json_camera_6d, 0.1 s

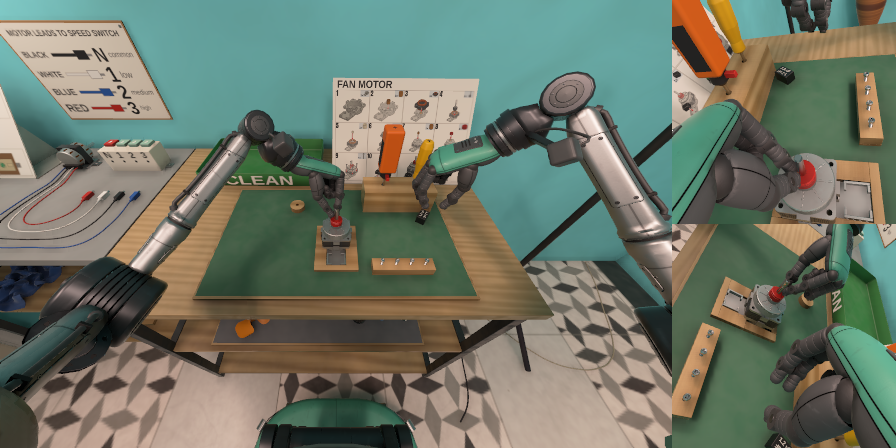R 200 -44 450, 0 68 74, -97 -19 17, 20, tips 15 29 124, 23 64 125, 6 64 125, -10 40 66, -21 39 59. L -5 -29 501, 20 87 45, -88 36 -30, 0, tips 15 -39 124, 17 -50 125, 6 -45 66, -10 -42 58, -22 -41 53. Base. Head 0 39. Camera 455, 0 -68 -74
{"right": {"position": [0.200, -0.044, 0.450], "rotation": [-0.254, 0.712, -0.654, -0.967, -0.188, 0.170], "gripper": 0.020, "thumb": [0.015, 0.029, 0.124], "index": [0.023, 0.064, 0.125], "middle": [0.006, 0.064, 0.125], "ring": [-0.010, 0.040, 0.066], "little": [-0.021, 0.039, 0.059]}, "left": {"position": [-0.005, -0.029, 0.501], "rotation": [0.425, 0.342, -0.838, -0.884, 0.357, -0.303], "gripper": 0.000, "thumb": [0.015, -0.039, 0.124], "index": [0.017, -0.050, 0.125], "middle": [0.006, -0.045, 0.066], "ring": [-0.010, -0.042, 0.058], "little": [-0.022, -0.041, 0.053]}, "base": [0.000, 0.000, 0.000], "head": [0.002, 0.682]}

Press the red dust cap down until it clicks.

{"right": {"position": [0.201, -0.045, 0.451], "rotation": [-0.254, 0.711, -0.655, -0.967, -0.189, 0.169], "gripper": 0.020, "thumb": [0.015, 0.029, 0.124], "index": [0.024, 0.065, 0.126], "middle": [0.006, 0.065, 0.125], "ring": [-0.010, 0.041, 0.065], "little": [-0.021, 0.039, 0.059]}, "left": {"position": [-0.002, -0.010, 0.510], "rotation": [0.425, 0.332, -0.842, -0.887, 0.338, -0.314], "gripper": 0.000, "thumb": [0.016, -0.048, 0.122], "index": [0.018, -0.042, 0.123], "middle": [0.006, -0.045, 0.065], "ring": [-0.010, -0.042, 0.058], "little": [-0.021, -0.041, 0.053]}, "base": [0.000, 0.000, 0.000], "head": [0.001, 0.682]}
